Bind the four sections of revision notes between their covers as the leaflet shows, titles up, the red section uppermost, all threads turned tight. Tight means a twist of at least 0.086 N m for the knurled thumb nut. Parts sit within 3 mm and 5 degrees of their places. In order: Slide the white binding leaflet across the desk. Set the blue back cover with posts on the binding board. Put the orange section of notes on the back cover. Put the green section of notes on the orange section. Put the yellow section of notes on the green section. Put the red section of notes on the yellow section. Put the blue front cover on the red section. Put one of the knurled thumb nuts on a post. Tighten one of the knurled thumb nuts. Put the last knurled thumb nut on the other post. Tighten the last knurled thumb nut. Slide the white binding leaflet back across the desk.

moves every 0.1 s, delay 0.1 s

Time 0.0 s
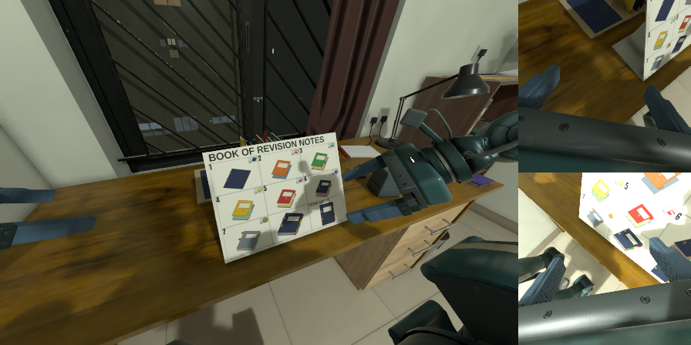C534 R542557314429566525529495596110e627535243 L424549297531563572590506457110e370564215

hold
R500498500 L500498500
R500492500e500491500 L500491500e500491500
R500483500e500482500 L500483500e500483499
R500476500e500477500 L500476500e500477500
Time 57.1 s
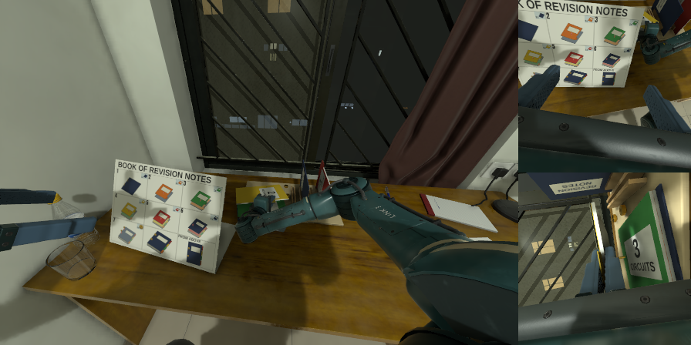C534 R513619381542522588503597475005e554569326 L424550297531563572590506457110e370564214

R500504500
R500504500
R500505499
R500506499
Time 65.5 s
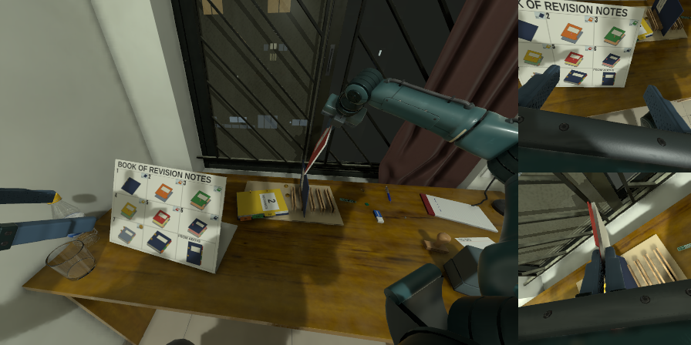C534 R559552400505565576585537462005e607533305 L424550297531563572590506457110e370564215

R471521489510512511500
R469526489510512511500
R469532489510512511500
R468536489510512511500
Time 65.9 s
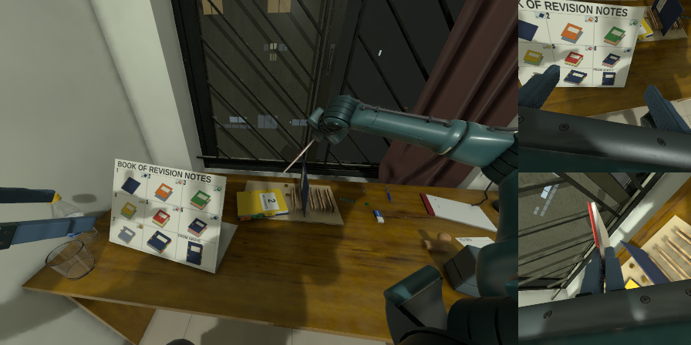C534 R547561395510554583570556455005e603535309 L424549297531563572590506457110e370564215

R467538489510512511500
R468541489510512511500
R469543489511512511500
R470542489511511511500
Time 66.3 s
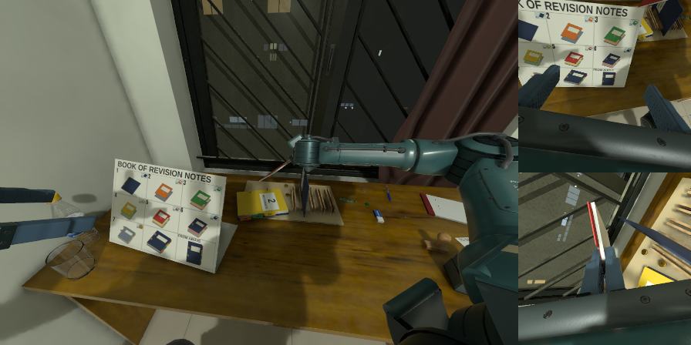C534 R534578391518543588552572454005e592541318 L424549297531563572590506457110e370564215

R471543489510511511500
R473542490510512511500e459529517
R475542490510512512500e455529514
R479540491511512512500
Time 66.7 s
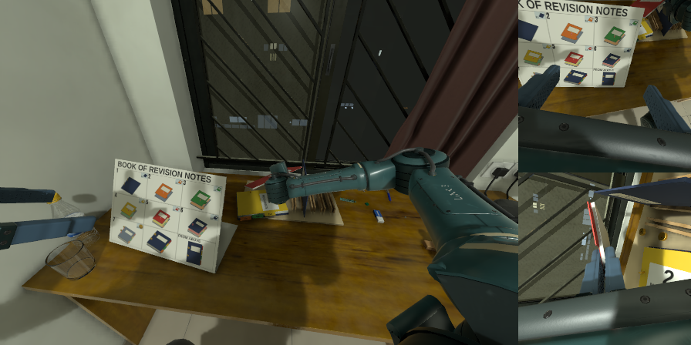C534 R521596386527532591531586460005e574553326 L424549297531563572590506457110e370564215

R483537491511512511500
R485534491510511510500
R488530492509510510500
R493524494506507507500
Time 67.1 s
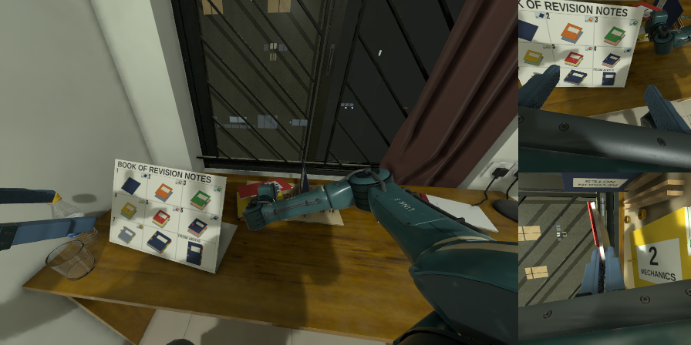C534 R514612382539524589511595470005e559567326 L424549297531563572590506457110e370564215

R496518497503504504500
R498510499
hold
hold
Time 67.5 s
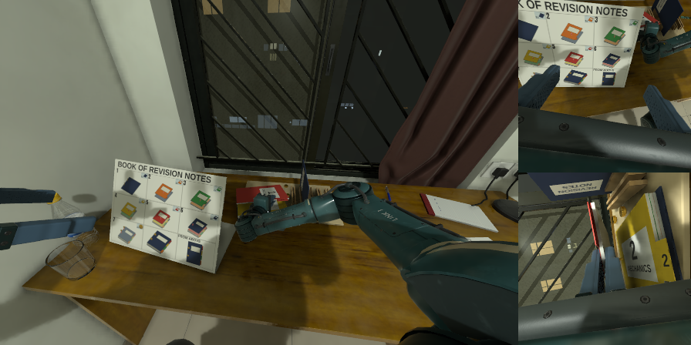C534 R513619381542522588504596474005e556571325 L424549297531563572590506457110e370564215

hold
R501501500502500500500
R501503500
R501505500502500501500
R500505500501500501500
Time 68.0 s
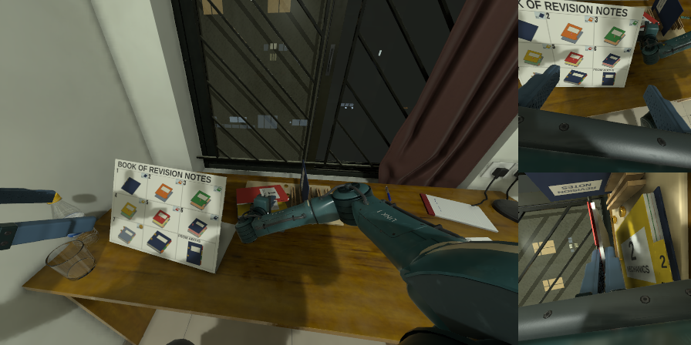C534 R513620381542521588504597475005e556572324 L424549297531563572590506457110e370564215

R500505500
R500506500
R500506500
R500507500
